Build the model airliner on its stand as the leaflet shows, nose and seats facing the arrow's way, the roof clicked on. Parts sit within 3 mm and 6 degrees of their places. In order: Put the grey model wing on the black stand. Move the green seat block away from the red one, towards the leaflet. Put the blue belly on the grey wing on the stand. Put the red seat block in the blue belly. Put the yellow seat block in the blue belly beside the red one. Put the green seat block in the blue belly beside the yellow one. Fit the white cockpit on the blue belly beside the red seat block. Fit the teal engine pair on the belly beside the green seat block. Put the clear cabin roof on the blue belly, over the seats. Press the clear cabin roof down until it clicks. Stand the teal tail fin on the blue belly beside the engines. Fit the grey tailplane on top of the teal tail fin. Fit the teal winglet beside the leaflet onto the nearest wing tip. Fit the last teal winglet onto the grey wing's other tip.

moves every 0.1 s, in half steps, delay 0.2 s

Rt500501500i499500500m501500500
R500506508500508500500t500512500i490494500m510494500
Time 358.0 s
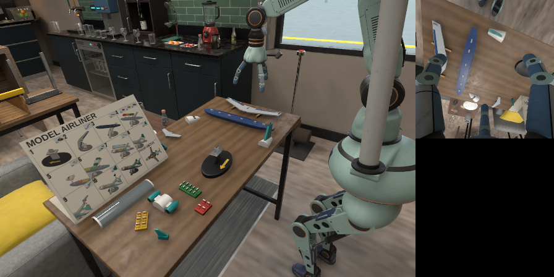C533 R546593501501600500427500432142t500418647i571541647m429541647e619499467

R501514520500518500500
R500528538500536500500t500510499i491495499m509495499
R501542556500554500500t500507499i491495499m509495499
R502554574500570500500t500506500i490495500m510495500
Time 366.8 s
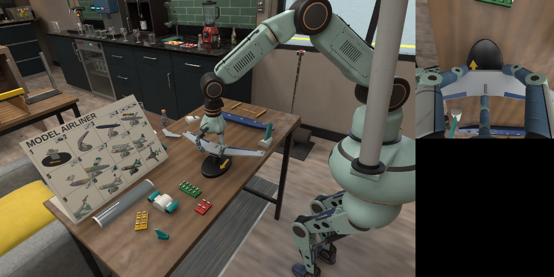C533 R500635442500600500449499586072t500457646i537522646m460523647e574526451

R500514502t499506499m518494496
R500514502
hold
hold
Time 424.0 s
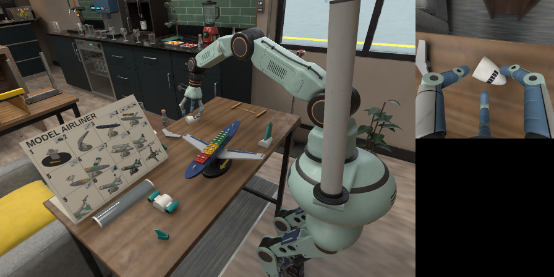C533 R471649543481598489586522547063t500460646i534519646m466520646e535552490

R500524500t500502500i498499500m502499500
R500512500t500503500i496498500m504498500
Rt500500501i501500500m500500501
R500502500t500500501
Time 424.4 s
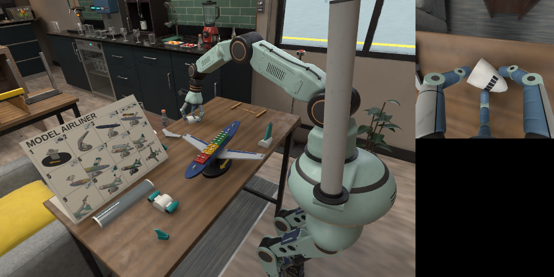C533 R471654543481598489586522547057t500463646i531518646m468518646e535555491

Rt500505500i496497500m504498500
Ri498499500m502499500
Rt500505498i494497499m506497499
Rt500508497i491495497m510495497
Rt500509498i488493497m512494497
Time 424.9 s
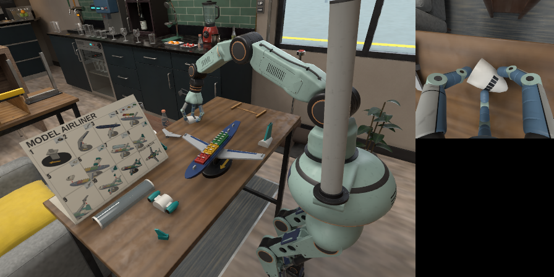C533 R471654543481598489586522547052t500467647i529517646m470517646e535555491

Rt500508498i490494497
hold
hold
R500480498i490495497
R500458496500496500500
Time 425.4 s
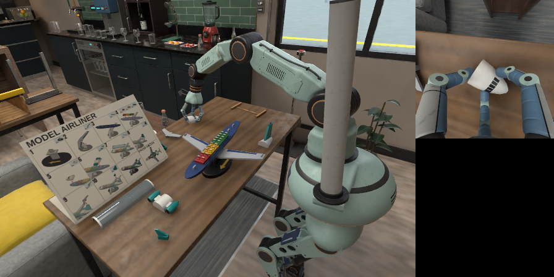C533 R471654543481598490586522547046t500469646i527515646m473515646e535555491

R501438482500484500500
R502430462500468500500
R504440438500450500500
R505458420498434500500
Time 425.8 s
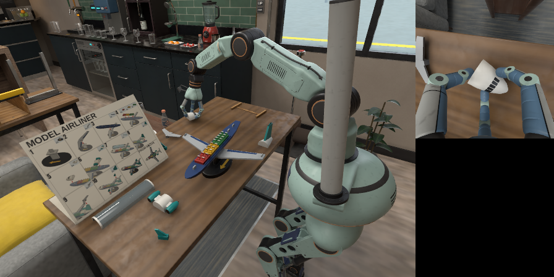C533 R472644540481598488581522554046t500469646i527515646m473516646e536546487

R505472412498428500500
R505478410500426498500
R505482410500424498500
R504482408500424500500
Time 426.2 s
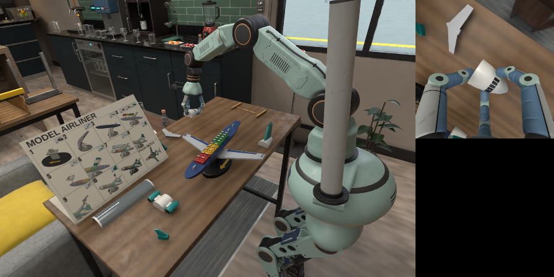C533 R473635520491598480539522589046t500469646i527515646m473516646e536536478

R504482408500426500500
R504482408498426498500
R505482410498426498500
R504482408500426498500
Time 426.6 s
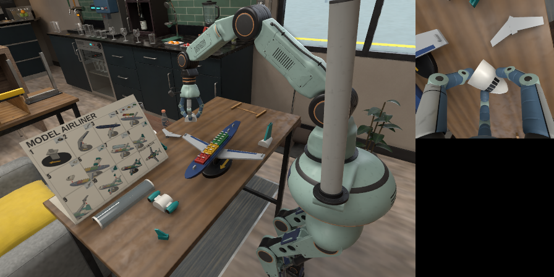C533 R475631499503598478484522596046t500469646i527515646m473516646e535528468

R504480408500426500500
R506480407498426500500
R506482405498426498500
R506482407500426498500
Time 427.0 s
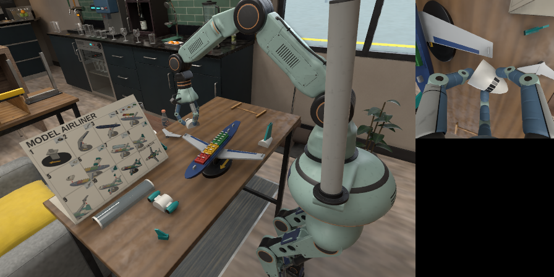C533 R477627479514598484434522572046t500469646i527515646m473516646e536521457

R504482408500426500500
R506482407500428500500
R506482405500426498500
R506482405500426498500
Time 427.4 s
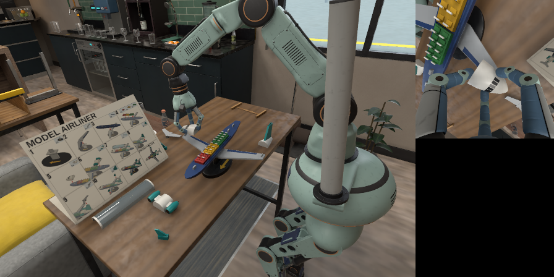C533 R479623461521598493408522531046t500469646i527515646m473516646e537515445

R506482405498426500500
R506480405498426500500
R508480407500426500500
R508482407500426500500t500506499i489496497m510494497
